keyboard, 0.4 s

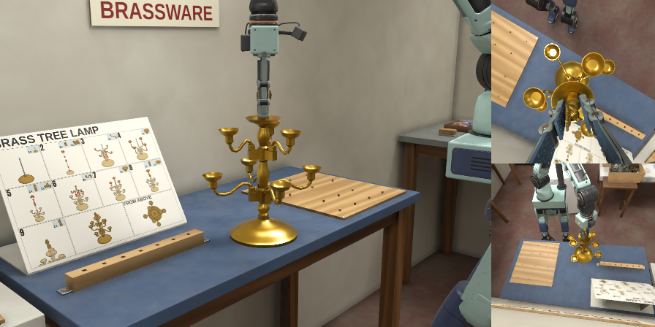R 39 158 1216, -1 100 -1, 2 -1 -100, 27. Base. Camera 460, 0 23 97, 100 1 0

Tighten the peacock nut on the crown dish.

> z17
